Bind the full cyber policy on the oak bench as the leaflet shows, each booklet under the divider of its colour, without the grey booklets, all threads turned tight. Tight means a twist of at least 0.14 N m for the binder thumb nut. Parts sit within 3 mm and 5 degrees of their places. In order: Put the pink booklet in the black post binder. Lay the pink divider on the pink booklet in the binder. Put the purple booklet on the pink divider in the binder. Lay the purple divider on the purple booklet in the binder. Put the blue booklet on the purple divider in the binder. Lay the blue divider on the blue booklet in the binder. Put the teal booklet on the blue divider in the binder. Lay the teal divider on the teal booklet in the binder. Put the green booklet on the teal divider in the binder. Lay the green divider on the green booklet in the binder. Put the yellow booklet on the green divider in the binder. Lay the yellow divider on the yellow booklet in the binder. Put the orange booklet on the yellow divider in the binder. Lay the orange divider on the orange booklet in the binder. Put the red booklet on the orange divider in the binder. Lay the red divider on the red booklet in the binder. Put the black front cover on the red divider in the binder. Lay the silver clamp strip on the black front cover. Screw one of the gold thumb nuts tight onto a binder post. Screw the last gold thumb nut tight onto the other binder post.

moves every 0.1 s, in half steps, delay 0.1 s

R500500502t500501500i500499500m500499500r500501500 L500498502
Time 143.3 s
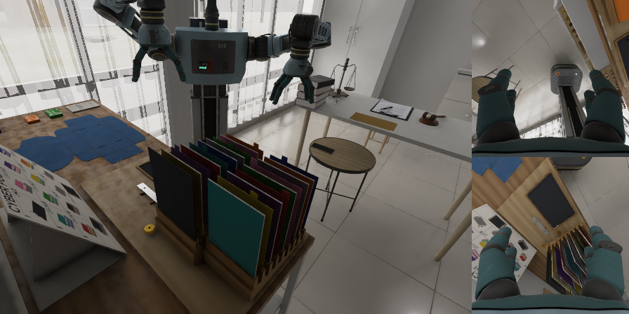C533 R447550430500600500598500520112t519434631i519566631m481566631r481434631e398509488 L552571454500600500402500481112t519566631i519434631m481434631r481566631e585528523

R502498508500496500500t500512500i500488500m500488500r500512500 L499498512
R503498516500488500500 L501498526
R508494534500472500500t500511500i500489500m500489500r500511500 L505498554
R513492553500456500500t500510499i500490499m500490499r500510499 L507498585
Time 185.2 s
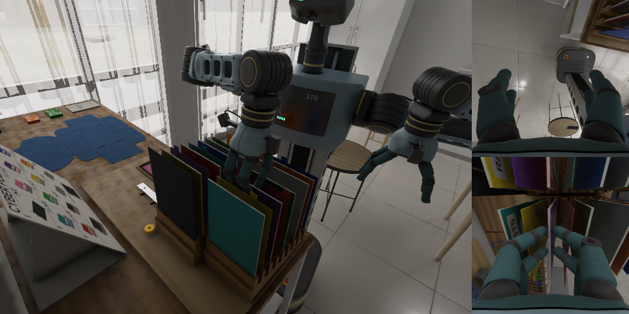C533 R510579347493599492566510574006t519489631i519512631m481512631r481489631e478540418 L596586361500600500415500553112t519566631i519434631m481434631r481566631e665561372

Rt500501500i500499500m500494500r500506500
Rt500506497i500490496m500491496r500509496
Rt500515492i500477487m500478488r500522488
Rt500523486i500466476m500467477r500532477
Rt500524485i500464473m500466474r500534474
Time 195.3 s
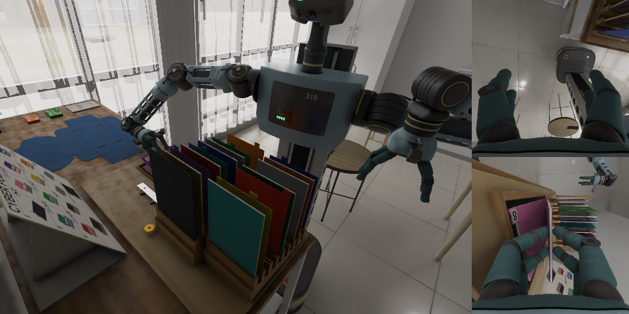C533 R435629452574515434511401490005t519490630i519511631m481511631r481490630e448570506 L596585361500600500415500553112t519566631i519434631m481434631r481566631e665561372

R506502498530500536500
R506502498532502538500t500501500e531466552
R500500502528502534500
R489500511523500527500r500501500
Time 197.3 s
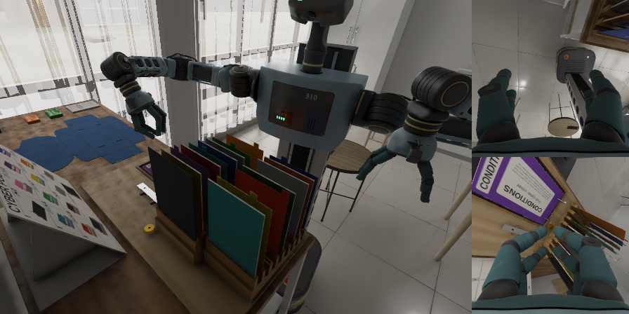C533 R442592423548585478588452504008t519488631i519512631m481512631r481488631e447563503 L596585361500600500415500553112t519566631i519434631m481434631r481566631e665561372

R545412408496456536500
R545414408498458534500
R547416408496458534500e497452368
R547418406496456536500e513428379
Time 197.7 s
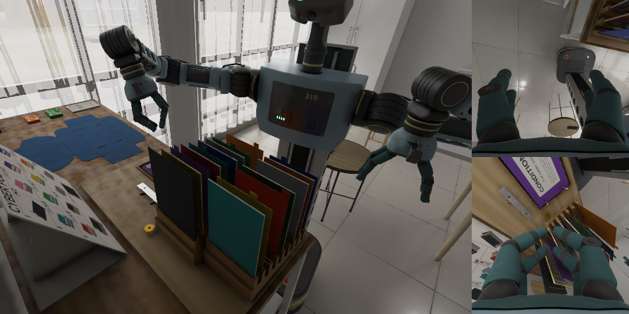C533 R449576406533594488591472529008t519488631i519512631m481512631r481488631e441561480 L596585361500600500415500553112t519566631i519434631m481434631r481566631e665561372

R555430405496456536500e526412395
R567450403496456538500e539404404
R580472400496458536500e549408413
R588494397496458536500e559418415
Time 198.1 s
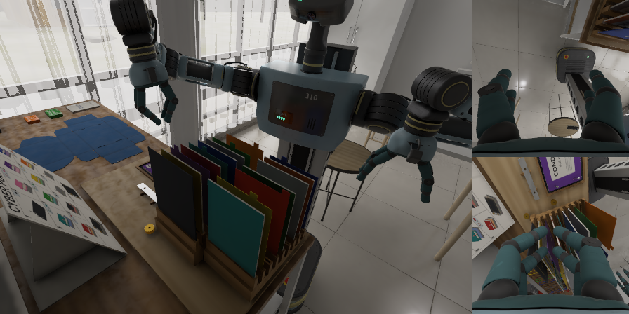C533 R458564389514599493584491553008t519488631i519512631m481512631r481488631e444547460 L596585361500600500415500553112t519566631i519434631m481434631r481566631e665561372

R585516402496464532500e557444417
R577538418497472526500
R559552439497480516500
R538560464
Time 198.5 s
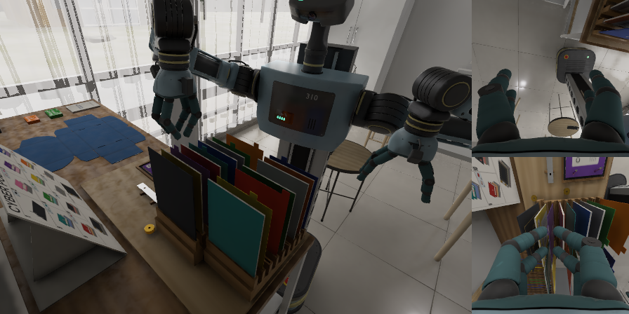C533 R472565372496600494570508571008t519488631i519512631m481512631r481488631e454536445 L596585361500600500415500553112t519566631i519434631m481434631r481566631e665561372

R519556483
R506548496
R502536502
R500526502
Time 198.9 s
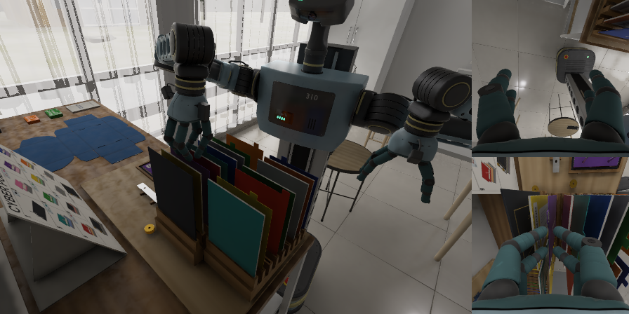C533 R477574366493599493566510574008t519488631i519512631m481512631r481488631e455538440 L596585361500600500415500553112t519566631i519434631m481434631r481566631e665561372

R500516502
hold
hold
hold
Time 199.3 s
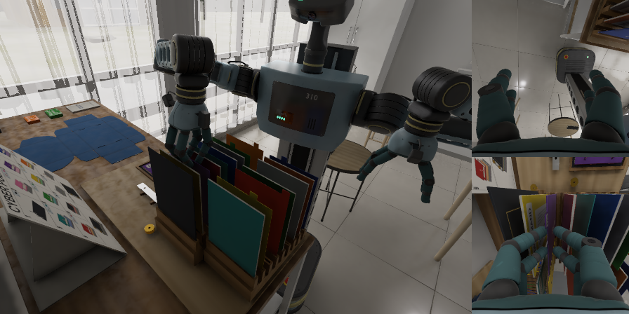C533 R477578366493599493566510574008t519488631i519512631m481512631r481488631e455540441 L596585361500600500415500553112t519566631i519434631m481434631r481566631e665561372

hold
hold
R498500504
R498500506
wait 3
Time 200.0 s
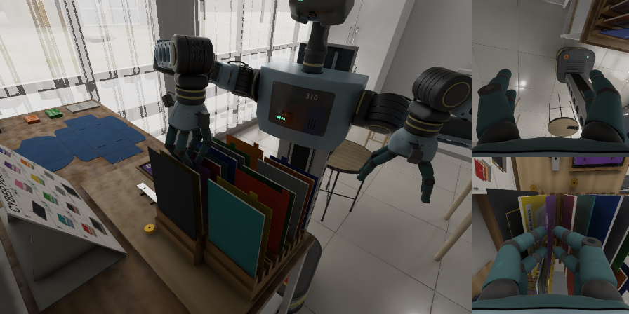C533 R477578367493599493566510574008t519488631i519512631m481512631r481488631e454540441 L596585361500600500415500553112t519566631i519434631m481434631r481566631e665561372

Rt500505500i500495500m500494500r500505500
hold
Rt500505500i500495500m500494500
Rt500505500i500495500m500496500r500505500
Rt500505498i500493497m500491496r500507497
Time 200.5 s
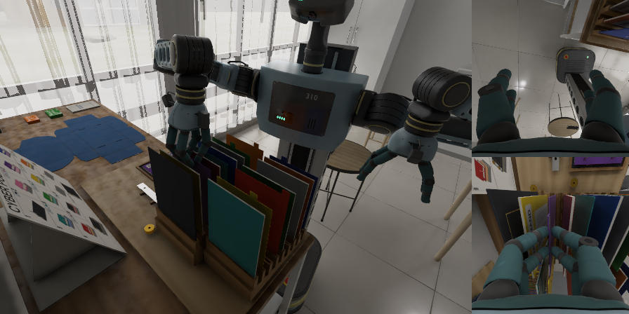C533 R477578367493599493566510574000t519492631i519508631m481508632r481492631e454540441 L596585361500600500415500553112t519566631i519434631m481434631r481566631e665561372

Rt500513492i500479488m500477486r500521488
Rt500521486i500468477m500466475r500531478
Rt500522485i500467475m500465473r500533475
R500496502i500469476m500466474r500532476
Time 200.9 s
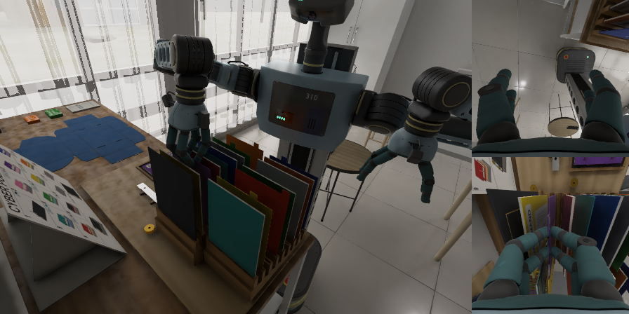C533 R477578367493599493566510574000t519494630i519506630m481505631r481494631e454540441 L596586361500600500415500553112t519566631i519434631m481434631r481566631e665561372

R500488502t500521487i500469477m500467475
R500476502500500498500
R498456504502500496500
R494438508504500494500
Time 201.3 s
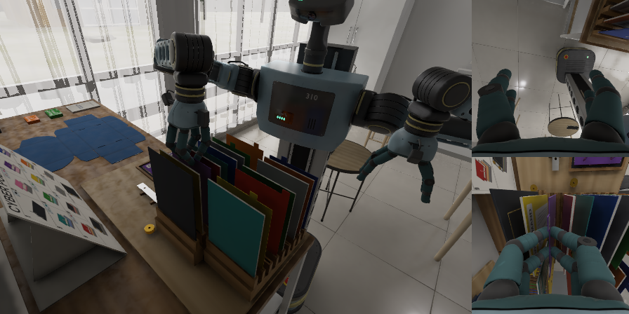C533 R477577367494600493566510574000t519494630i519505630m481505631r481494630e455539441 L596585361500600500415500553112t519566631i519434631m481434631r481566631e665561372

R477434523502500492500
R458442540497500488500
R433456562491500483500
R413470581487500481500
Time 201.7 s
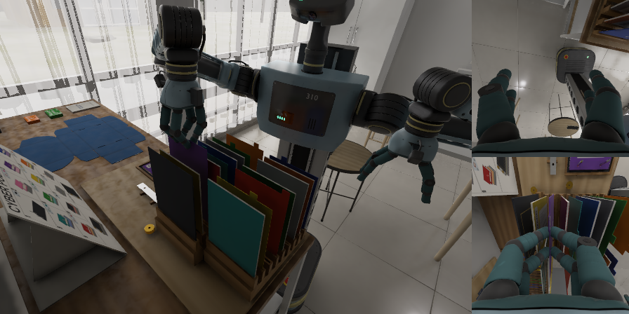C533 R474566369499600494567506574000t519494630i519505630m481505631r481494630e455537443 L597586360500600500415500553112t519566631i519434631m481434631r481566631e665561372

R401476591483500479500
R397480593481500479500
R397480593481500479500
R399482593483500479500
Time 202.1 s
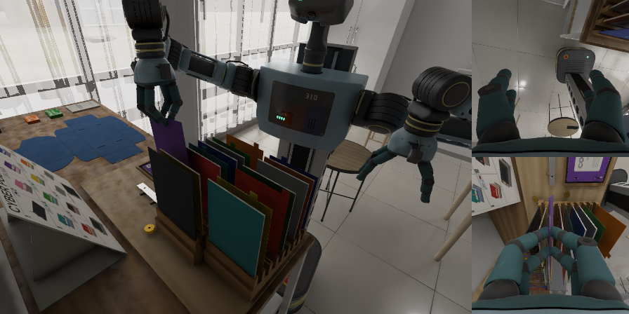C533 R458561384511598484567505574000t519494630i519505630m481505631r481494630e446542461 L596585361500600500415500553112t519566631i519434631m481434631r481566631e665561372

R401482593483500479500e487526589
R403484591485502479500
R417492582487506477500
R436506571493510474500
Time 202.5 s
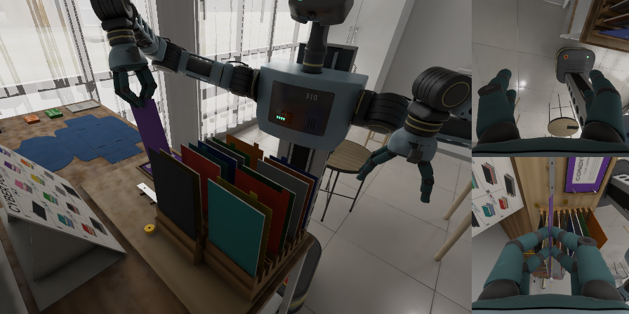C533 R441558399523593473568504573000t519494630i519505630m481505631r481494630e443547478 L596585361500600500415500553112t519566631i519434631m481434631r481566631e665561372

R461522556502514468500
R482536543508518464500
R494544536510520462500
R498546534512522463500
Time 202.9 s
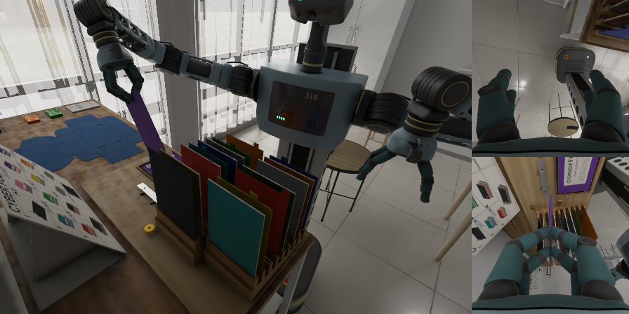C533 R432561410538587469573492568000t519494630i519505630m481505631r481494630e443552485 L596585361500600500415500553112t519566631i519434631m481434631r481566631e665561372

R500546534512522461500
R500546534512520461500
R500546534510520460500
R500546536510522460500
